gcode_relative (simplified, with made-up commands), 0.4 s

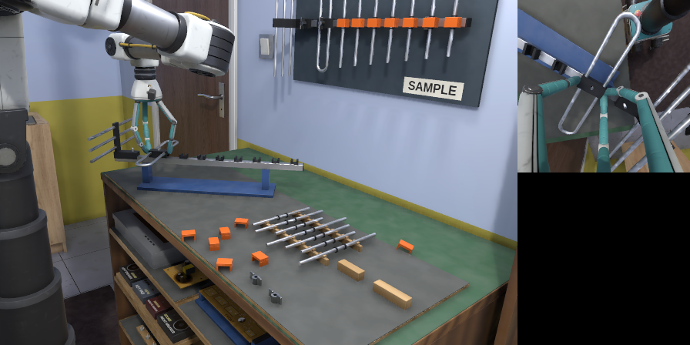R 402 237 120, -1 -1 -100, -73 68 0, 35, tips 0 -57 199, 6 4 200, -7 4 200. Base. Camera -85 -903 453, 59 75 -32, 79 -61 2

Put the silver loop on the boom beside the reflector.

G91 G1 X-0.1 Y0.1 Z-10.0 A0.0 B0.0 C0.0 S20.6
